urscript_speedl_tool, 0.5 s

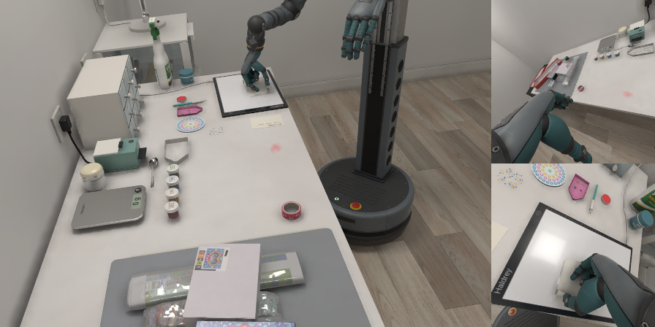R 0 685 1459, 49 87 -7, -86 49 10, 17, tips 15 25 124, 15 69 125, 6 44 74, -10 40 65, -21 39 59. L 250 410 1065, 0 100 0, 62 0 79, 96, tips 15 12 123, 21 -106 124, 4 -106 125, -13 -107 122, -28 -104 102. Camera 1459, -5 58 82, 100 9 0

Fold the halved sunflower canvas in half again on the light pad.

speedl(in_tool([0.000, 0.002, -0.002, 0.08, -0.03, -0.01]), a=5) # right
rq_move(207) # right
set_thumb([0.000, 0.000, 0.000]) # right
set_index([0.000, 0.000, 0.000]) # right
set_middle([0.000, 0.000, 0.000]) # right
set_ring([0.000, 0.000, 0.000]) # right
set_little([0.000, 0.000, 0.000]) # right
speedl(in_tool([0.000, 0.000, 0.000, 0.00, 0.00, 0.00]), a=5) # left
rq_move(0) # left
set_thumb([0.000, 0.000, 0.000]) # left
set_index([0.000, 0.000, 0.000]) # left
set_middle([0.000, 0.000, 0.000]) # left
set_ring([0.000, 0.000, 0.000]) # left
set_little([0.000, 0.000, 0.000]) # left
